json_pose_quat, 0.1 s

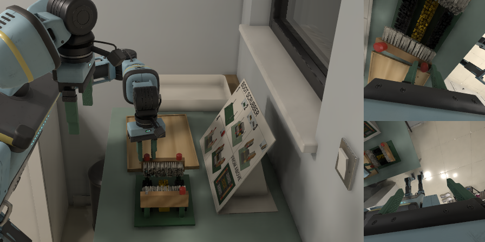R 352 -251 496, 0 0 -100, 0 -100 0, 110. L 435 175 113, 1 0 -100, -93 -36 -1, 32. Base. Camera 580 -1086 960, -2 87 -49, 100 4 3
{"right": {"position": [0.352, -0.251, 0.496], "rotation": [0.000, 1.000, 0.000, 0.000], "gripper": 0.110}, "left": {"position": [0.435, 0.175, 0.113], "rotation": [0.001, -0.825, 0.565, -0.002], "gripper": 0.032}, "base": [0.000, 0.000, 0.000]}

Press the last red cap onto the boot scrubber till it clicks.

{"left": {"position": [0.435, 0.175, 0.117]}}
